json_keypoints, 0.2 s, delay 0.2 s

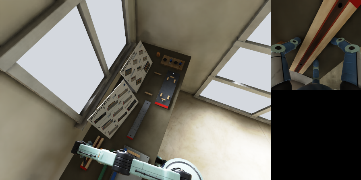R 622 91 16, -1 0 -100, 100 -3 -1, 92, tips 0 -54 147, 46 27 147, -46 27 147. Base. Camera 223 14 1238, 22 -42 -88, -91 -41 -3
{"arm": {"points": [623.7, 91.2, 136.4, 566.5, 92.1, 17.0, 678.2, 89.3, 15.8], "thumb": [0.0, -54.3, 146.7], "index": [46.2, 27.1, 146.7], "middle": [-46.3, 27.1, 146.7]}, "base": [0.0, 0.0, 0.000]}

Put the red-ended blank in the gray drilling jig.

{"arm": {"points": [623.7, 91.2, 136.9, 572.2, 92.0, 17.4, 672.7, 89.5, 16.4], "thumb": [0.0, -48.2, 146.8], "index": [42.2, 24.1, 146.7], "middle": [-42.3, 24.1, 146.7]}, "base": [-0.1, -0.1, 0.000]}
